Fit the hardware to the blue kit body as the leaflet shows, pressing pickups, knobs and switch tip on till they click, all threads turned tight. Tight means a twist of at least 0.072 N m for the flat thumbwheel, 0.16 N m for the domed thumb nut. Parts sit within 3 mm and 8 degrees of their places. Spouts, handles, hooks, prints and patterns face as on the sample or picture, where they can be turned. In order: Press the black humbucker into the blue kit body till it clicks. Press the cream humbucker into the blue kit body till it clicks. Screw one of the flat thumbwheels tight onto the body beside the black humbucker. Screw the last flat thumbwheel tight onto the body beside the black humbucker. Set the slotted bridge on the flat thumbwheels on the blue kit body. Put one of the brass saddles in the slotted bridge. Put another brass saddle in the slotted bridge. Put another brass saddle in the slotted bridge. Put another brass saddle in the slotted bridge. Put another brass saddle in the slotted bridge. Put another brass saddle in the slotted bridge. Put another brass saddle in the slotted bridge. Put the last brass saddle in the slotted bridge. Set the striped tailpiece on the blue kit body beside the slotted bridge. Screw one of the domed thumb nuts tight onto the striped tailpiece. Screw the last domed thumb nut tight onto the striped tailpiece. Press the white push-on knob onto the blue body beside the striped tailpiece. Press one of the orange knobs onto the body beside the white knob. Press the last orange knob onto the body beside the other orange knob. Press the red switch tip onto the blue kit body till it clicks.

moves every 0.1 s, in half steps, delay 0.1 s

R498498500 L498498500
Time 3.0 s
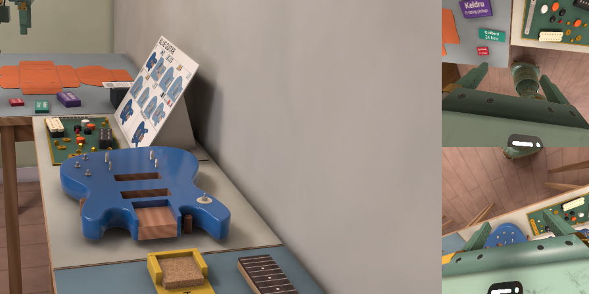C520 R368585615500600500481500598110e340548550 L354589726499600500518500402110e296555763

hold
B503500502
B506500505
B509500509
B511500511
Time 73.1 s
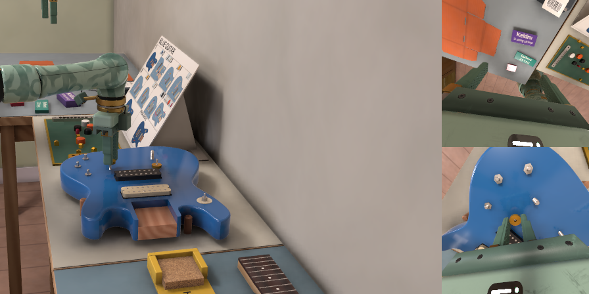C520 R443640594501600500519500598024e386585549 L359589780499600499546500411110e290553788

R498510500
R500510500
R500510500
R500506500
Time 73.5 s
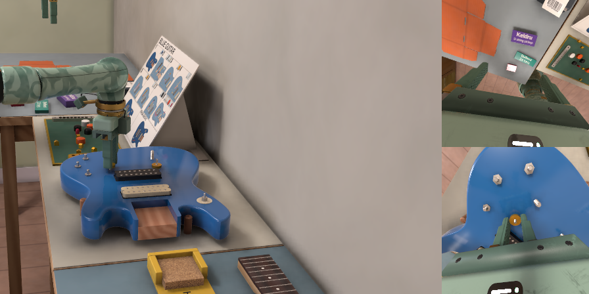C520 R443642594501600500519500598024e386585549 L359589780499600499546500411110e290553788

R498502500
hold
hold
R500500500500500500510
R500502500500498500507
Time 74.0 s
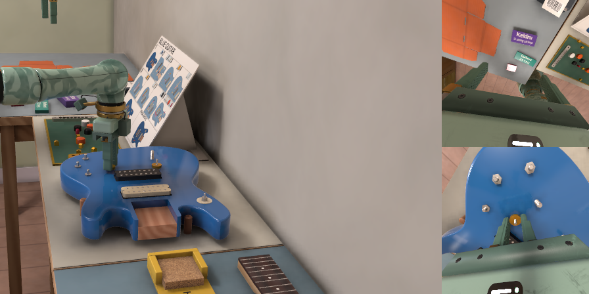C520 R443643594501600500519500598024e386585549 L359589780499600499546500411110e290553788

R500502500500492500500
R498500498500484500500
R498498498500482500500
R498498500500484500488
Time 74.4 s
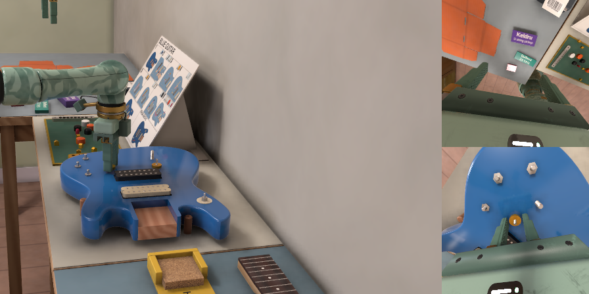C520 R443643594501600500513500599031e386586549 L359589780499600499546500411110e290553788

R500498500500488500500e502494500
hold
hold
R500498500500498500493
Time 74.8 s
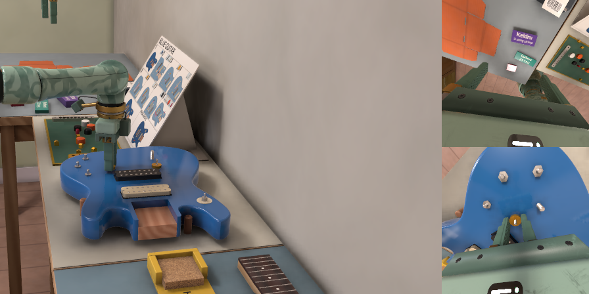C520 R443643594501600500505500600024e386585549 L359589780499600499546500411110e290553788

R500498500500498500504
hold
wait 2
R500498500500522500500
R500498500500550500500
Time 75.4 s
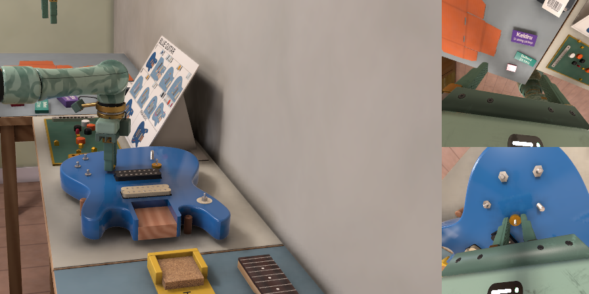C520 R443643594501600499506501600024e386585549 L359589780499600499546500411110e290553788

R500498500500584498500
R500498500500608498500
R500498500500622500500
R500498500500624500500
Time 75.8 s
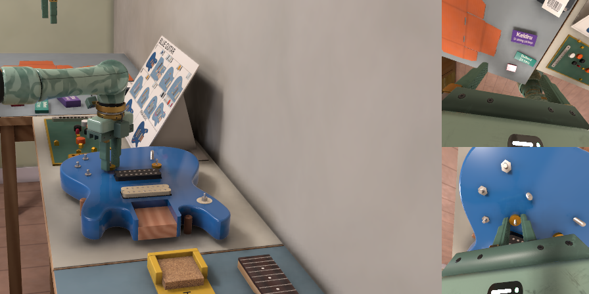C520 R443643594501600499564500577024e386585549 L359589780499600499546500411110e290553788

R500500500500626500500
R500500500500626500500
R500500500500624500500
R500500500500624500500e498494500 Le500500498
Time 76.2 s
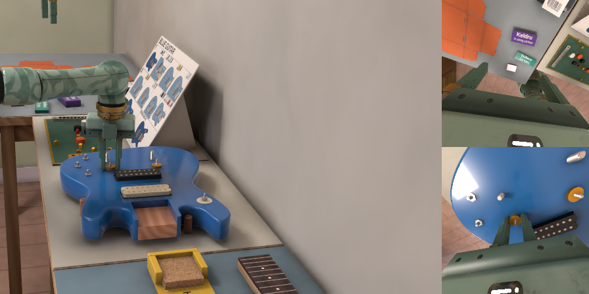C520 R443643594500600500600500498024e386586549 L359589780499600499546500411110e290553788

R500500500500626500500
R500500500500626500500
R500500500500624500500
R500500500500624500500
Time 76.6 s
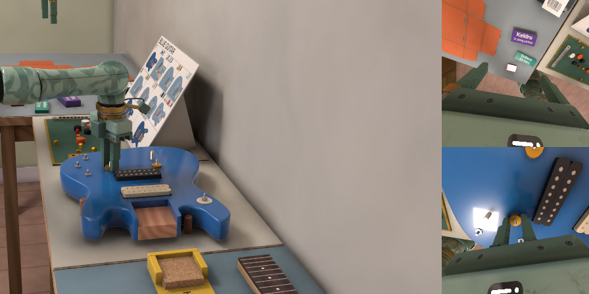C520 R443643594500600501561501421024e386585549 L359589780499600499546500411110e290553787

R500500500500626500500
R500500500500626500500
R500500500500626500500
R500500500500624500500
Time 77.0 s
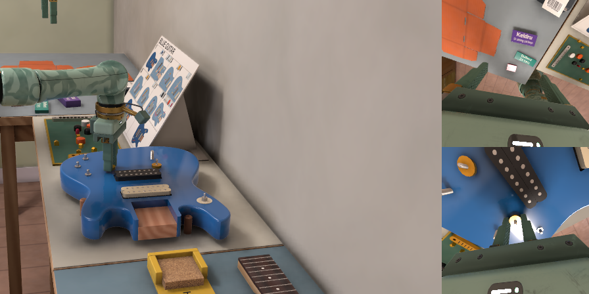C520 R443643594501600501476501403024e385586548 L359589780499600499546500411110e290553787

R500500500500624500500
R500500500500626500500
R500500500500626500500
R500500500500626500500
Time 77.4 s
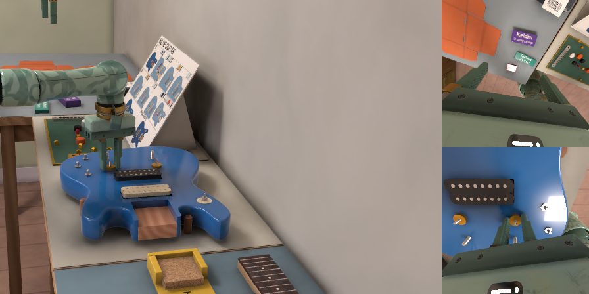C520 R443643594501600501409502458024e385586548 L359589780499600499546500411110e290553787

R500500500500624500500
R500500500500624500500e502496498
R500500500500626500500
R500500500500622500500
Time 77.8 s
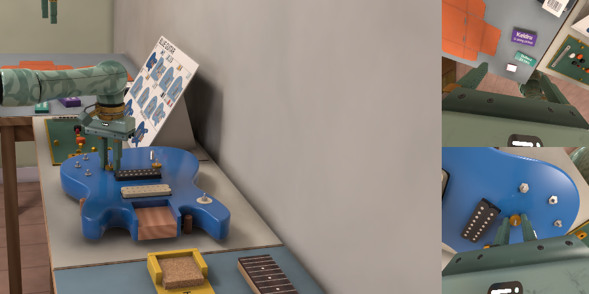C520 R443643594502600500410501544024e385586548 L359589780499600499546500411110e290553787

R500500498500596500500
R500500500500568500510
R500500500500540500506
hold
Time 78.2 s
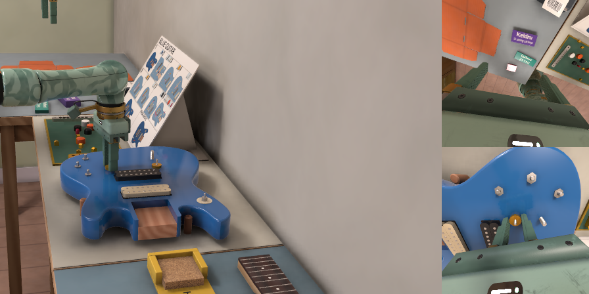C520 R443643595501600500453501588032e386586549 L359589780499600499546500411110e289553788

R500498500500484500500
R498496500500452500500
R498496500502416500500
R500498500502390500500
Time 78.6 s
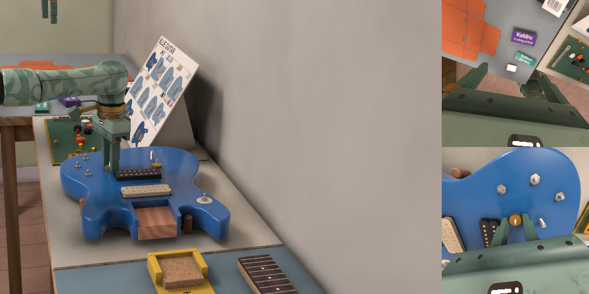C520 R443643595501600500430501571030e386586549 L359589780499600499546500411110e289553787

R500500500500378498500
R498500500500376498500
R498500500500374500500
R500498500500374500500e502496500
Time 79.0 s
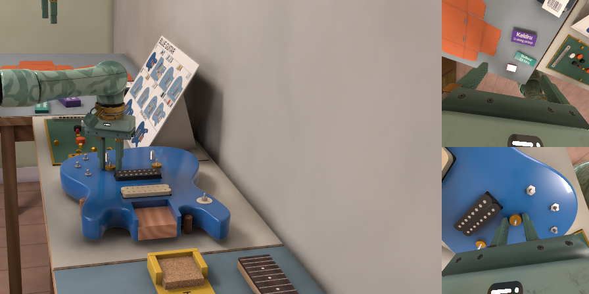C520 R443643595501600501400501503030e385587548 L359589780499600499546500411110e289553788

R500498500500374500500
R498498500500376498500
R498500500500376500500
R500500500500374500500
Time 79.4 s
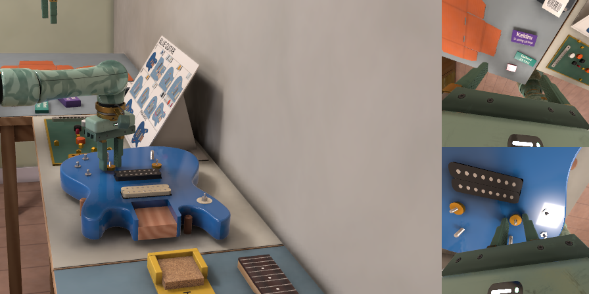C520 R443643595501600501435502424030e385586548 L359589780499600499546500411110e289553788

R500500500500374500500
R498500498500374498500e500492500 Le500500498
R498498498500376498500
R500496500500376498500
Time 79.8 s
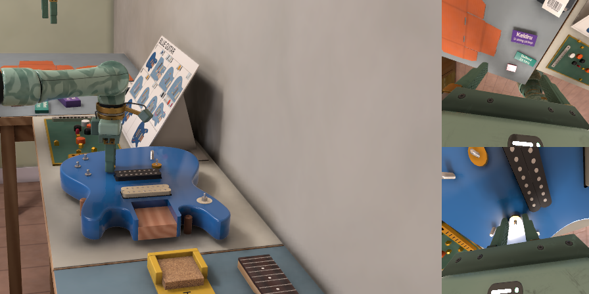C520 R443643594501600501530501405030e386585549 L359589780499600499546500411110e289553787

R498500500500374500500
R498500500500374500500
R498500500500376500500
R500498498500376500500
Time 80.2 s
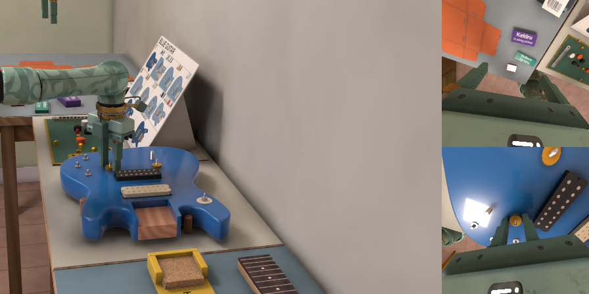C520 R443643594500600500589500454030e386585549 L359589780499600499546500411110e289552787

R500498498500374500500
R500498500500374500500
R498500500500374500500
R498500500500374500500
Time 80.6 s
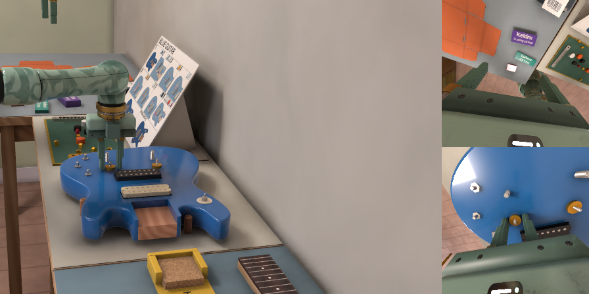C520 R443643594500600500586500550030e386586549 L359589780499600499546500411110e289552787

R500500500500376500500e500492500 Le500500498
R500498500500380500500
R500496500500404500500
R498500500500432500489
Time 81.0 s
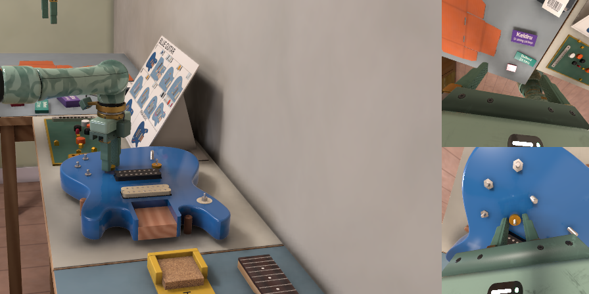C520 R443643594501600500529500596030e386585549 L359589780499600499546500411110e289553787

R500500500500460500500
R500500500500480500500
hold
hold
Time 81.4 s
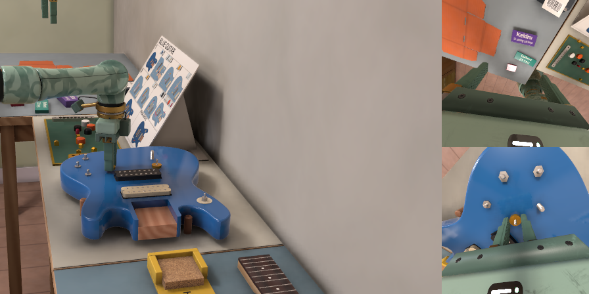C520 R443643594501600500503500600024e386585549 L359589780499600499546500411110e289552787

R500500500500500500494
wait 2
R500498500500524500500
R500498500500552500500
R500498500500584500500
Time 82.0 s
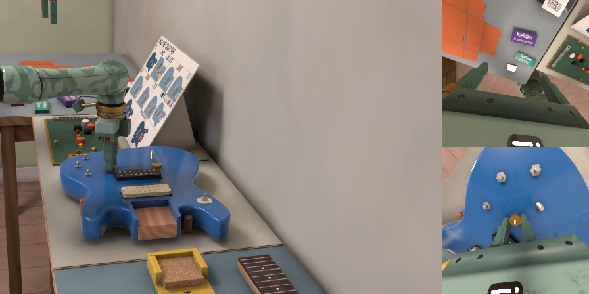C520 R443643594501600500520500598024e386585549 L359589780499600499546500411110e289552787

R500498500500608500500
R500498500500622500500
R500498500500626500500
R500498500500626500500
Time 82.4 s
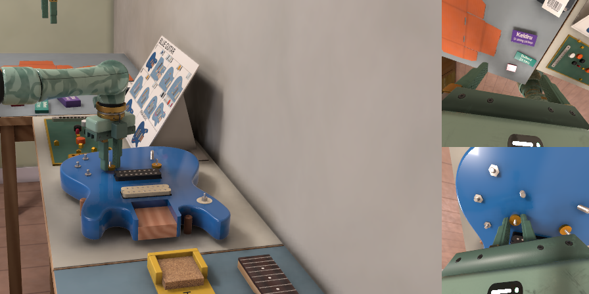C520 R443643594500600500585500552024e386585549 L359589780499600499546500411110e289552787

R500498500500624500500
R500498500500624500500
R500498500500626500500
R500498500500626500500e500496498
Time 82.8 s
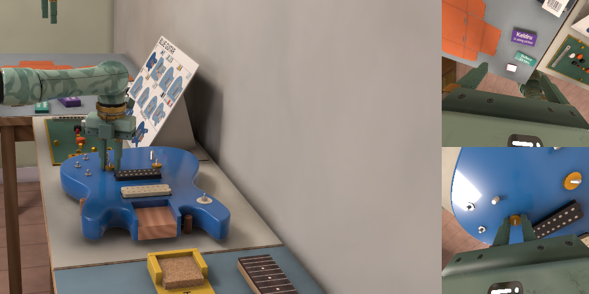C520 R443643594500600500597500477024e386586549 L359589780499600499546500411110e289552787

R500498500500626500500
R500498500500626500500
R500498500500624500500
R500498500500624500500
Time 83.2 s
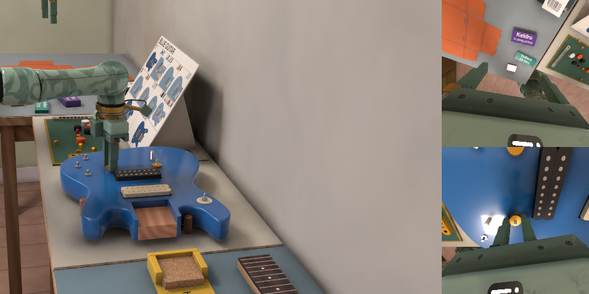C520 R443643594500600501542500409024e386585549 L359589780499600499546500411110e289552787

R500498500500626500500
R500498500500626500500
R500498500500626500500
R500498500500626500500
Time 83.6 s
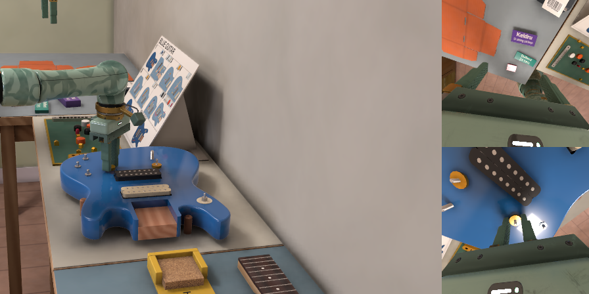C520 R443643594501600501456501410024e386586549 L359589780499600499546500411110e289552787

R500498500500624500500
R500498500500624500500
R500498500500626500500
R500498500500626500500
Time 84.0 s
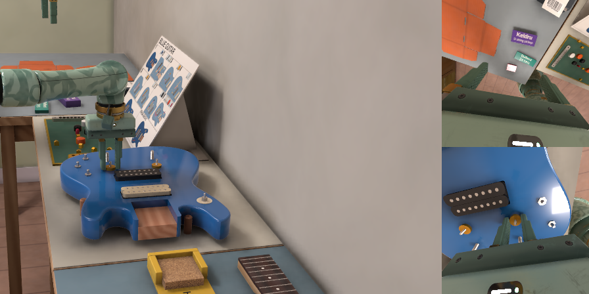C520 R443643595501600501402501478024e385586548 L359589780499600499546500411110e289552787

R500498500500626500500e500494500 Le500500498
R500498500500624500500 Le502508502
R500498498500620500500
R500498498500598500500
